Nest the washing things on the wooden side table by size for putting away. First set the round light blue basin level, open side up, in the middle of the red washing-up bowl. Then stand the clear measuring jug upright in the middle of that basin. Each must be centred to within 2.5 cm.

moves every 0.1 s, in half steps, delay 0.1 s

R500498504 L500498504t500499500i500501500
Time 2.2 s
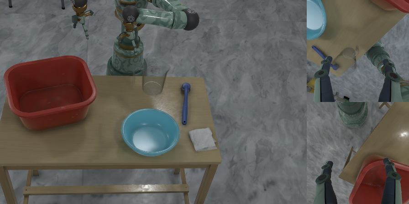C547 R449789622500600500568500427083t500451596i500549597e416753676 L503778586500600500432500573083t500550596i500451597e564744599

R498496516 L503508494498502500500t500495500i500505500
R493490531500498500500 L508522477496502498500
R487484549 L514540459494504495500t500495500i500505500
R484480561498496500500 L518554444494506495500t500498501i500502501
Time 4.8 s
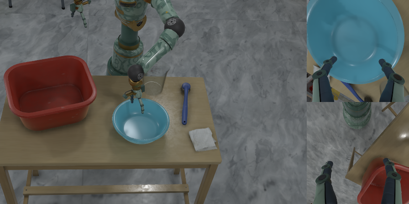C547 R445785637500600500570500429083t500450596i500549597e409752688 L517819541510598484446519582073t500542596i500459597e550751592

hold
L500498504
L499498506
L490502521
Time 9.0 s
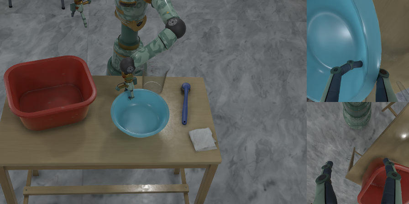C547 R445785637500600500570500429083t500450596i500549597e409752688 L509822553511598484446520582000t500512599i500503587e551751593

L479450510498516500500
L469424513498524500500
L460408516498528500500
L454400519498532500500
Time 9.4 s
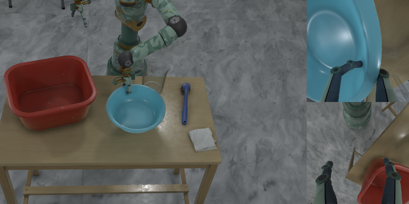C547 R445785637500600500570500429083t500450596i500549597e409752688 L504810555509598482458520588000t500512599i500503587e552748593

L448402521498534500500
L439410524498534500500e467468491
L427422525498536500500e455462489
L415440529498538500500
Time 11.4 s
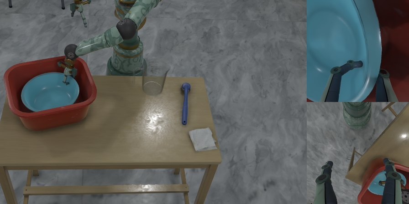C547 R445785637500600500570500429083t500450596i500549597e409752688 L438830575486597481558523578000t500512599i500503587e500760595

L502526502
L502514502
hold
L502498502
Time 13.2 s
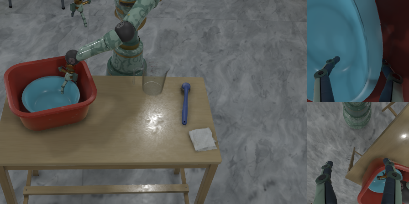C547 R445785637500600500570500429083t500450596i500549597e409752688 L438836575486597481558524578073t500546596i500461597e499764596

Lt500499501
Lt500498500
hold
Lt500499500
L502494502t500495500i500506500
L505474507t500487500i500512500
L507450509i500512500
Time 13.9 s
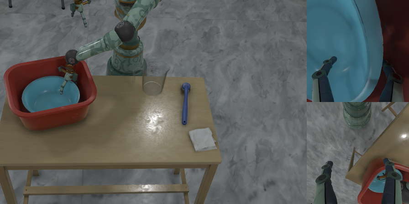C547 R445785637500600500570500429083t500450596i500549597e409752688 L438836575486597481558524578070t500542597i500461597e500762596

L509424511t500491500i500510500
L509404513502498500500t500495500i500505500
L507394511506490499500t500495500i500504500
L507394507510480497500i500501500
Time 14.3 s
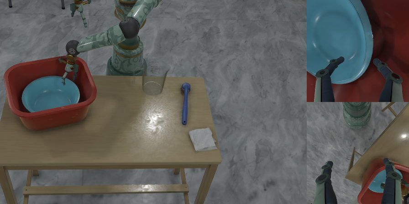C547 R445785637500600500570500429083t500450596i500549597e409752688 L440819577486597482557523579047t500531597i500472597e505752592

L524402504512474497500t500496500i500515497
L546414505514472497500t500499500i500501500
L574438506516472498500t500499500
L594464506514474497500t500499500
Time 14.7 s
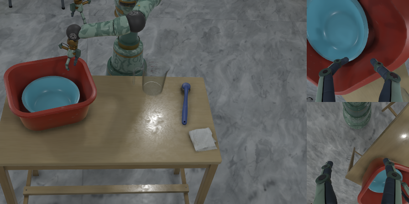C547 R445785637500600500570500429083t500450596i500549597e409752688 L445801578490599488543515589036t500527596i500480596e511745590

L606484507512476497500
L608494507512478497500
L608498507512478497500i500499500
L606500507512478497500
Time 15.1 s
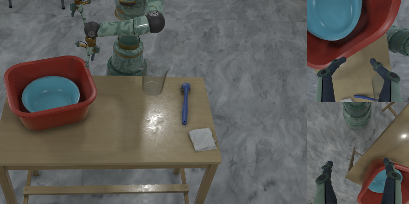C547 R445785637500600500570500429083t500450596i500549597e409752688 L469796579493600497525504597041t500526596i500475597e537744589

L606500507510478497500
L606502507510478497500
L608504509512476497500
L607504511512476497500
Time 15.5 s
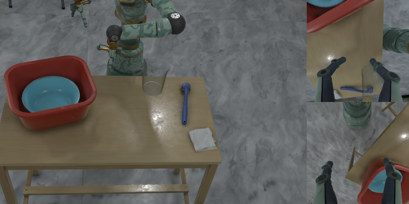C547 R445785637500600500570500429083t500450596i500549597e409752688 L489797579495600504510497599041t500526596i500474597e552746593

L605506511512478497500
L605508511512478497500
L606510509512478497500e568526561
L605510511510478497500e562528563
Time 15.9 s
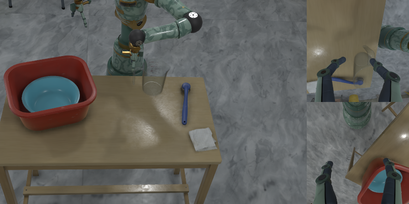C547 R445785637500600500570500429083t500450596i500549597e409752688 L512798581495599512493487599041t500526596i500474597e571750604

L599510510510480497500e554526562
L590508509510482499500
L566506507508486499500
L540502506504490498500
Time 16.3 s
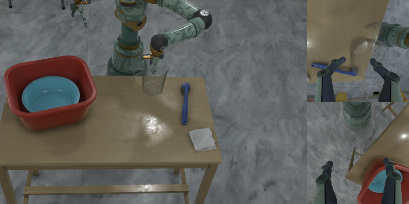C547 R445785637500600500570500429083t500450596i500549597e409752688 L533801583494598520478480595041t500526596i500474597e583755617

L520500504
L510500503500498500500
hold
L502498504
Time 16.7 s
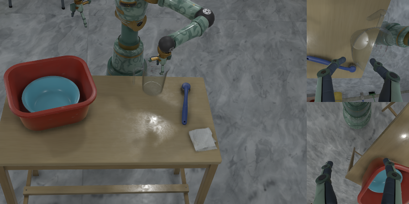C547 R445785637500600500570500429083t500450596i500549597e409752688 L539801583493597521473478594041t500526596i500474597e585756621

hold
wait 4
L498498504
hold
hold
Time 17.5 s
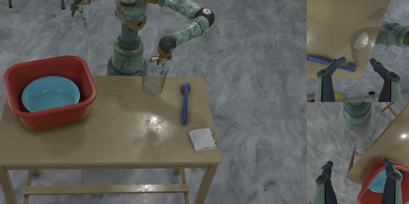C547 R445785637500600500570500429083t500450596i500549597e409752688 L539801583493597521473478594041t500526596i500474597e585756621

hold
L500520502t500495500i500505500
L500542502
L500556502t500495500i500505500
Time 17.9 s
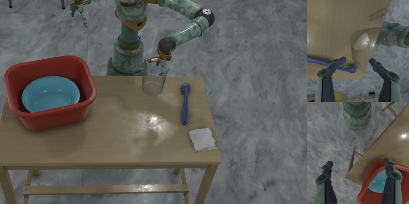C547 R445785637500600500570500429083t500450596i500549597e409752688 L539806583493597521473478594035t500523597i500477597e585756620

L500560502500498500500t500495500i500505500e491502487
L500552502t500495500i500505500e491502487
L500540502t500491498i500513497e491500487
L500522504t500498500i500503500e493502491
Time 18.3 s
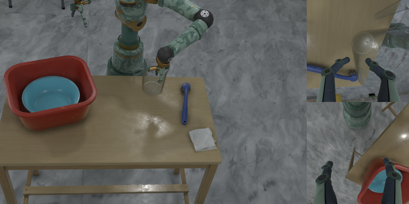C547 R445785637500600500570500429083t500450596i500549597e409752688 L539817583493597522472477593021t500516596i500484596e583756618

hold
hold
hold
Lt500495500i500505500
Li500505500
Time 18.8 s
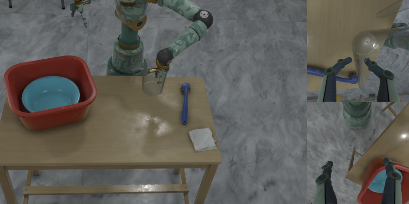C547 R445785637500600500570500429083t500450596i500549597e409752688 L539818583493597522472477593021t500516596i500485597e583756618

Lt500495500i500505500
Lt500495500i500505500
Lt500495500i500505500
Lt500495500i500505500
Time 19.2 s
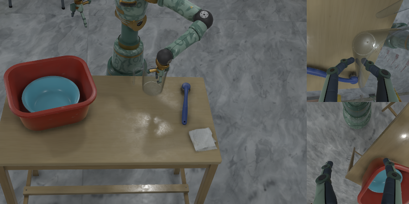C547 R445785637500600500570500429083t500450596i500549597e409752688 L539818583493597522472477593008t500509597i500491597e583756618

Lt500495500i500506500
Lt500495500i500506500
Lt500494497i500510495
Lt500482488i500525481
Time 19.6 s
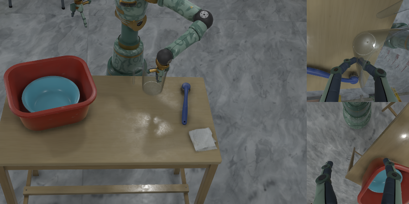C547 R445785637500600500570500429083t500450596i500549597e409752688 L539818583493597522472477593001t500505597i500494598e583756618

Lt500474477i500534464
Lt500472474i500534460
Li500534462
L500494502t500473475
L502480502
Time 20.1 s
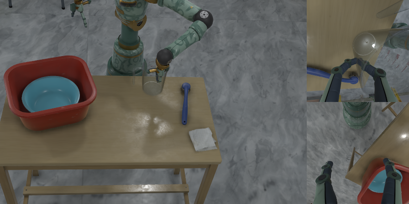C547 R445785637500600500570500429083t500450596i500549597e409752688 L539818583493597521472478593000t500504596i500496596e583756618

L502462504
L500448504
L500442502
L500452502
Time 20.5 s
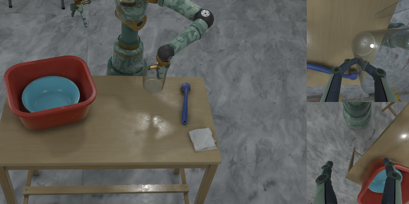C547 R445785637500600500570500429083t500450596i500549597e409752688 L539810583493597521473478594000t500504596i500496596e584756620

L500466504
L500480504
hold
hold
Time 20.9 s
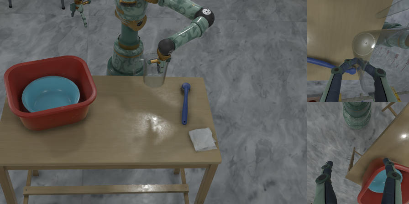C547 R445785637500600500570500429083t500450596i500549597e409752688 L539804583493597521472478594000t500504596i500496596e585756620

hold
L486486501500492500500
L466472497502482500500
L448458495502474500500
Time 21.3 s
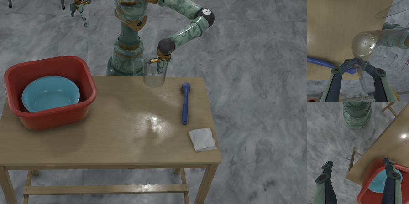C547 R445785637500600500570500429083t500450596i500549597e409752688 L538803583493597521470478593000t500504596i500496596e584755620

L436448494500468500500
L430444493500464500500
L428444493500462500500
L428442493500462500500
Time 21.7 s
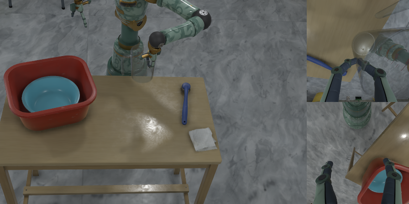C547 R445785637500600500570500429083t500450596i500549597e409752688 L525794581488597519450477584000t500504596i500496596e579753612

L429442491500462500500
L429442491500462500500
L424442492500462502500
L422446492502462502500
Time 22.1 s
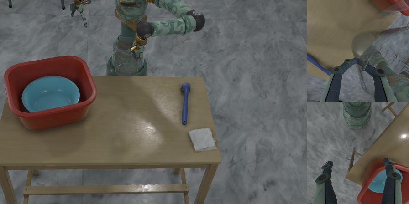C547 R445785637500600500570500429083t500450596i500549597e409752688 L507781578483598515427478564000t500504596i500496596e568747602

L422452492502462500500
L420460492500464500500e435466467
L420466492500464502500
L423474490500462502500
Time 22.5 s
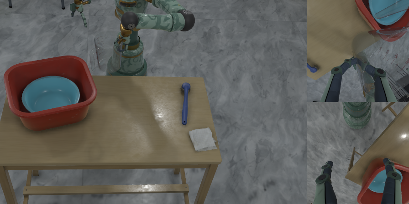C547 R445785637500600500570500429083t500450596i500549597e409752688 L490771575480597510412477542000t500504596i500496596e555741595

L423484490500462500500
L420494492500462500500
L422502492500462500500
L424512492500462500500
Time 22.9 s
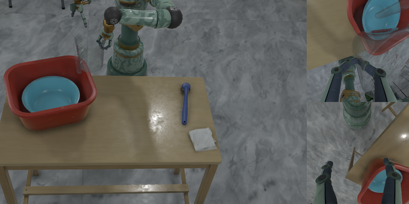C547 R445785637500600500570500429083t500450596i500549597e409752688 L473769572478597504404477516000t500504596i500496596e540737591

L426520492500464502500
L426532492498464502500
L428542493498462500500e424502498
L430554493500462500500e423506502
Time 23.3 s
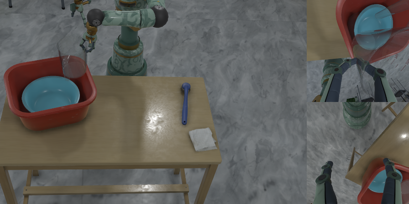C547 R445785637500600500570500429083t500450596i500549597e409752688 L457775570477597498403477489000t500504596i500496596e525737590

L432562493500464502500
L434570493500466502500
L436576494500466500500
L446574495500464500500
